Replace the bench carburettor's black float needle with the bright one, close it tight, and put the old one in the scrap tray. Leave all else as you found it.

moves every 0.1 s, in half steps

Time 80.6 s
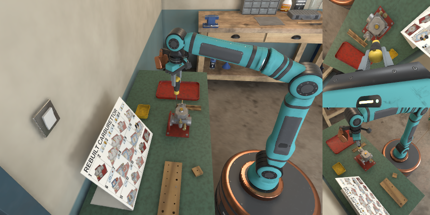C542 R515653464500600500433500426031

R502498498500456500500
R502498498500410500500
R502498496500374500500
R502498498500366500500
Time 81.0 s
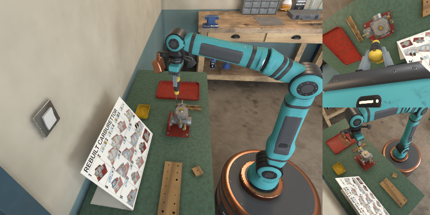C542 R515653464500600501478500402031

R502498498500366500500
R502498498498366500500
R502498498498366500500
R504498498500364500500
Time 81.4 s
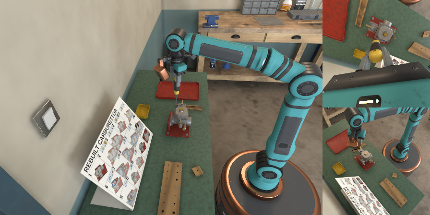C542 R515653464500600500556500417031

R504498498500364500500
R504498498500364500500
R504498498500366498500
R504498498500366500500
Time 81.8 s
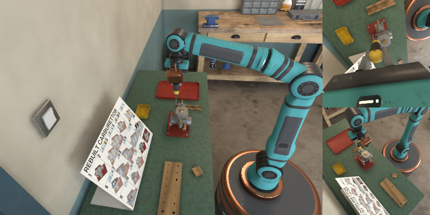C542 R516653463500600500599500484031

R504498500500366500500
R504498500500364500500
R504498500500364498500
R504496500500392500500
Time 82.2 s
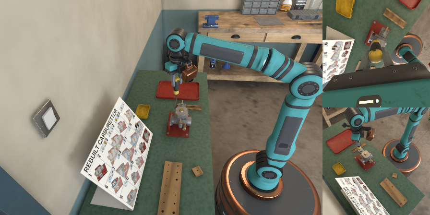C542 R516653463500600500579500561031

R504490500500438500500
R502488500500502500500
R502488498500558500500
R500494498500598500500
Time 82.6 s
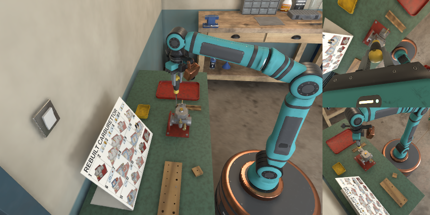C542 R516652463500600500581500559031

R500498498500620500500
R500498500500630500500
R500498500500632500500
R500498500500632502500
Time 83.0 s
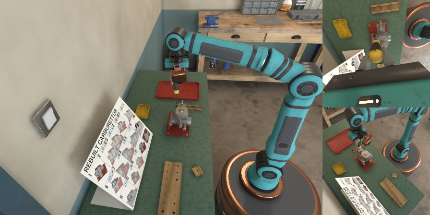C542 R516652463500600500600500495031

R500498500500632502500
R500498500500634502500
R502496502500634500500
R502496502500634500500
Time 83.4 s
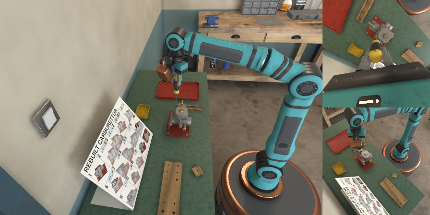C542 R515652464500600500558500419031

R502496502500634500500
R502498502500634502500
R502498502500634502500
R502498502500632500500
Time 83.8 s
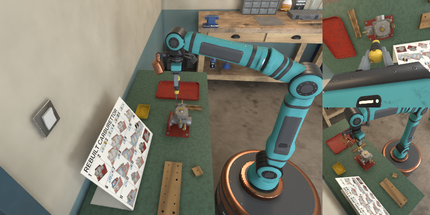C542 R515652464500600500481500402031

R502496502500624500500
R502498502500604500500
R504498500502576500500
R504504500502542500500
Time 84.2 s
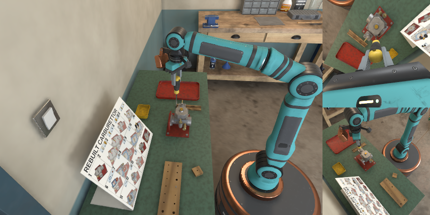C542 R515652464500600500429500429031

R502506500
hold
hold
hold
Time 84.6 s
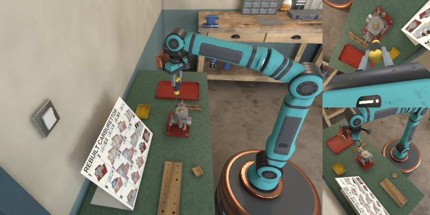C542 R515653464500600500427500432031

R502498498500456500500
R502498498500410500500
R502498496500374500500
R502498498500368500500
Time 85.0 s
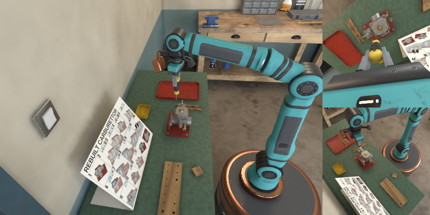C542 R515653464500600501470501405031

R502498498498366500500
R502498498498366500500
R502498498498366500500
R504498496500366500500
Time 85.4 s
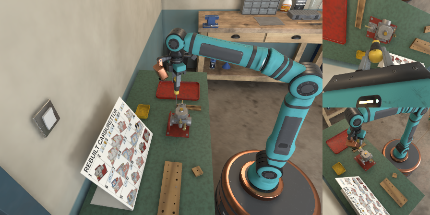C542 R515653464500600500548500412031

R504498498500366500500
R504498498500366500500
R504498500500366500500
R504498500500366500500
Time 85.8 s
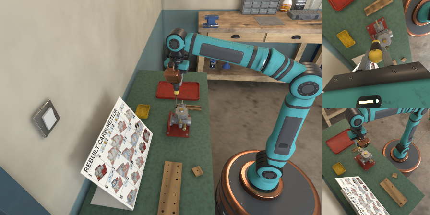C542 R516653463500600500597501475031

R504498500500366500500
R504498500500366500500
R504498500500366500500
R504498500500366500500
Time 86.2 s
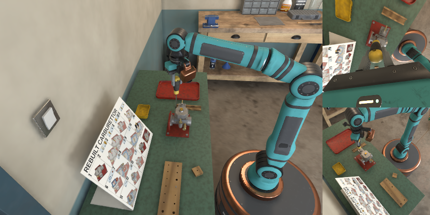C542 R516653464500600500590500544031

R504498500500378500500
R502492500500420500500
R502488500500474500500
R502488498500536500500
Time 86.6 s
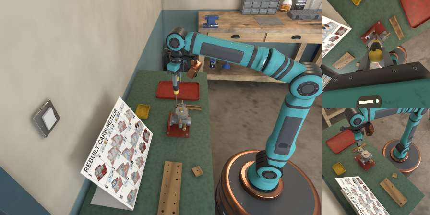C542 R516652464500600500556500583031

R502494498500582500500
R502498498500614500500
R500498498500628500500
R500496498500632500500
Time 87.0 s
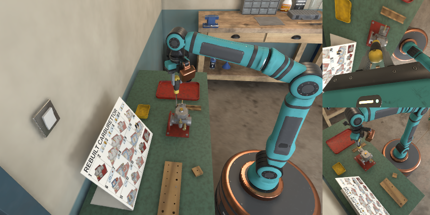C542 R516652463500600500595500531031

R500496498500632500500
R500498500500632500500
R500498500500634500500
R500498502500634502500
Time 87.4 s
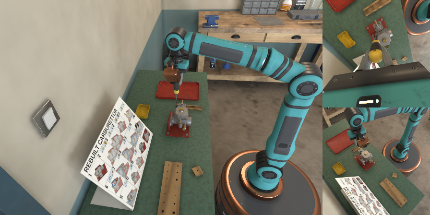C542 R515652463500600500592500462031

R500496502500634502500
R502496502500632502500
R502496502500634500500
R502498502500634500500
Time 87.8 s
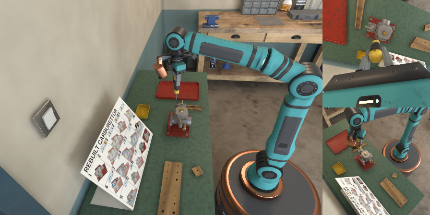C542 R515652464500600500536500407031

R502498502500634500500
R502498502500630500500
R502496502500612500500
R502498502502588500500
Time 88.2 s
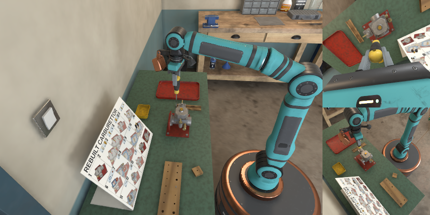C542 R515652464500600499454499411031

R502502500502554500500
R504506498
hold
R502502500
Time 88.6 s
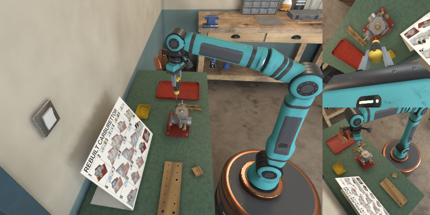C542 R515653464500600500440500420031

R502498500
hold
R502498500500502500500
hold
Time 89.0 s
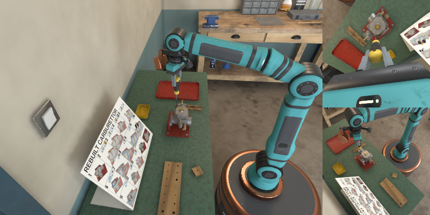C542 R515653464500600500439500420031

hold
R502498498500456500500
R502498498500414500500
R502498498500380500500
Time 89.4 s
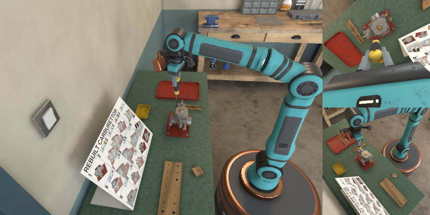C542 R515653464500600501466501406031

R502498498498374500500
R502498498498372500500
R502498498500372500500
R504498498500372500500
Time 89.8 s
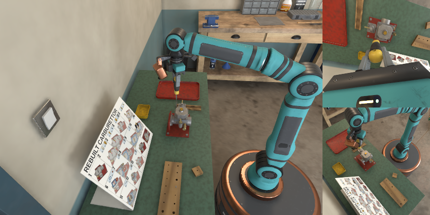C542 R515653464500600500541500409031

R504498498500372500500
R504498498500372500500
R504498498500372500500
R504498498500372500500
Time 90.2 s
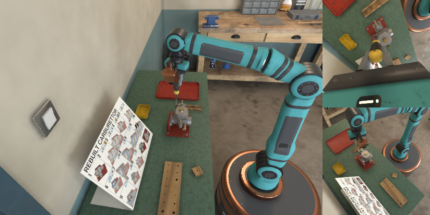C542 R516653463500600500593501464031

R504498500500378500500
R504494500500414500500
R502490500500462500500
R502488498500526500500
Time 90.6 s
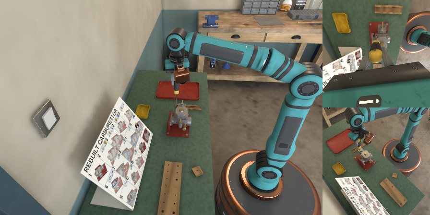C542 R516652463500600500600500509031

R500490498500576500500
R500496500500610500500
R500498502500626500500
R500498502500630500500
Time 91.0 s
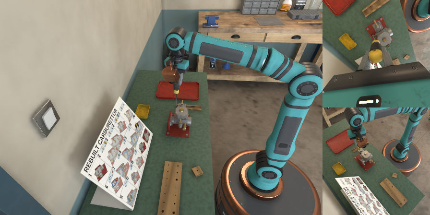C542 R515652463500600500585500447031

R500496500500632500500
R500496500500632502500
R502496502500634502500
R504496502500634502500
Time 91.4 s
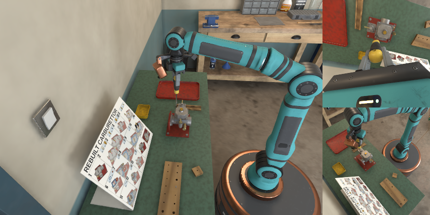C542 R515652464500600500521500402031

R504498502500634500500
R502498502500634500500
R502498502500634500500
R502496502500634500500
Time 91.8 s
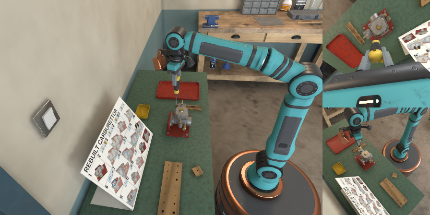C542 R515652464500600500444500417031

R504496502500632500500
R504498502500632500500
R504498500502616500500
R504498500502596500500
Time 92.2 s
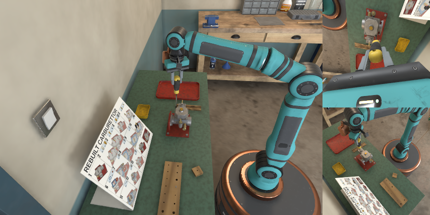C542 R516652464500600500402500479031

R504500498500560498500
R502506500
R502506500
R502504500500502500500
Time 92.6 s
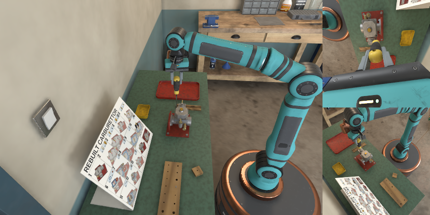C542 R516653464500600500400500498031

hold
hold
hold
R502496500
R502492502
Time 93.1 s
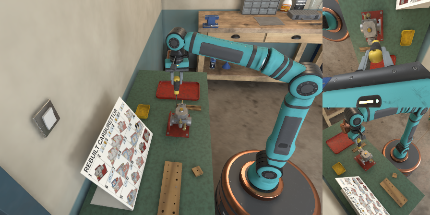C542 R516652464500600500400500499031

R502496502
R502502500
hold
hold
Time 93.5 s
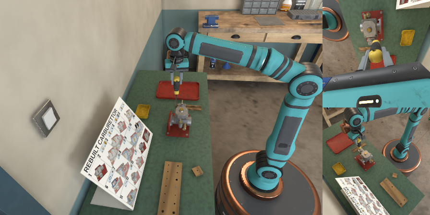C542 R516653464500600500400500498031

hold
hold
R502498500500456500500
R500498498500410500500
R500498498500374500500
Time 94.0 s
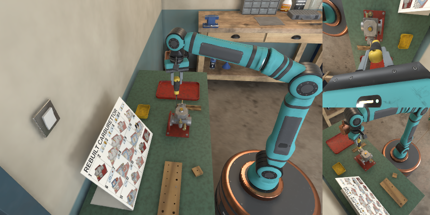C542 R516653464500600500403500477031

R500498498500366500500
R502498498498366502500
R502498498498366502500
R502498498498366500500
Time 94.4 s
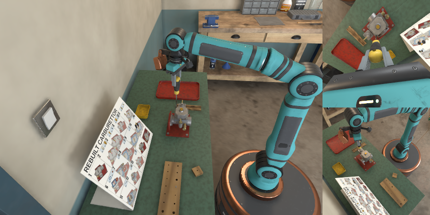C542 R515653464500600500449500414031

R502498496498366500500
R502498496498366500500
R502498496498364500500
R502498498498364500500
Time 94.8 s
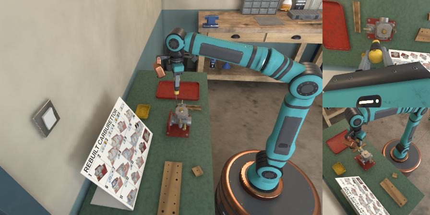C542 R515653464500600500528500404031

R502498498500372500500
R504498498500410500500
hold
hold
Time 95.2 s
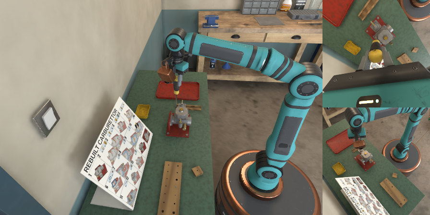C542 R515653463500600500577500437031

hold
hold
R502488500
R502474500500502500500
R502454500500518500500
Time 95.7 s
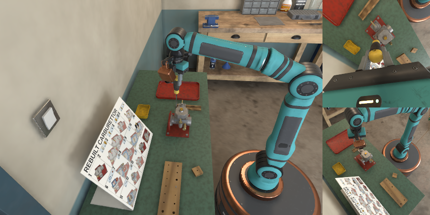C542 R515652463500600500577500437031

R504444500500538500500
R512444499500552500500
R522456498500558500500
R540472496500558500500
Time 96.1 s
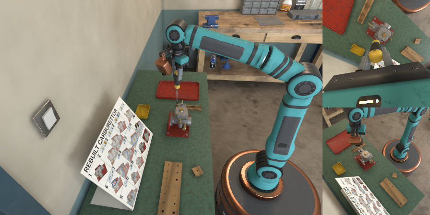C542 R516643463500600500558500419031

R555484492500558500500
R563494491500556500500
R563500491500556500500
R550514495500556500500
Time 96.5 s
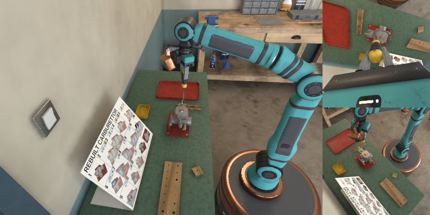C542 R526642462500600500527500404031

R536528496500558500500
R518544498500558500500
R508552499502554500500
R504544500502536500500
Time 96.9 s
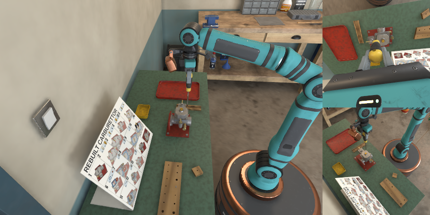C542 R530648462500600500492500400031

R502528500
R502512500500504500500
hold
hold
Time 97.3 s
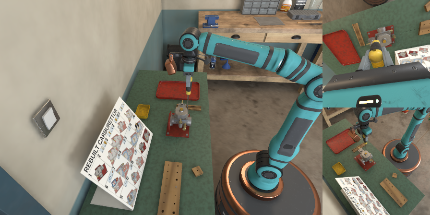C542 R530653462500600500485500401031

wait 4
R502502500
R502506500
R502506500
hold
